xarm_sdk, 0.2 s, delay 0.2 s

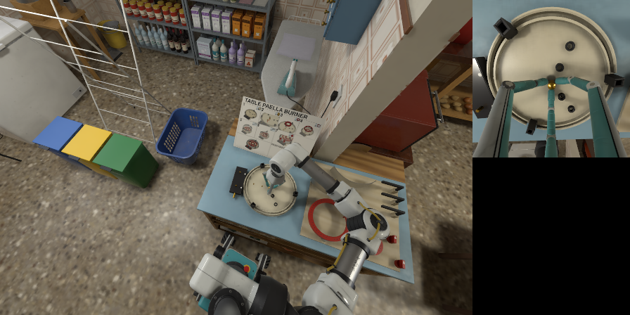R 484 29 847, 0 0 -100, -39 -92 0, 20, tips 0 -15 199, 15 8 199, -14 8 199. Base. Camera 109 26 1797, 42 23 -88, 47 -88 0
arm.set_servo_cartesian([483.6, 29.2, 846.5, -179.8, 0.1, -23.2])
arm.set_gripper_position(96)
arm.move_thumb(0.0, -15.1, 199.5)
arm.move_index(15.0, 8.3, 198.9)
arm.move_middle(-14.2, 8.2, 199.2)
base.move(0.0, 0.0, 0.0)

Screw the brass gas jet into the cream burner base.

arm.set_servo_cartesian([483.6, 29.1, 846.3, -179.9, 0.1, -23.3])
arm.set_gripper_position(0)
arm.move_thumb(0.0, -7.2, 198.4)
arm.move_index(9.2, 5.1, 197.7)
arm.move_middle(-7.4, 3.7, 197.5)
base.move(0.0, 0.1, 0.0)
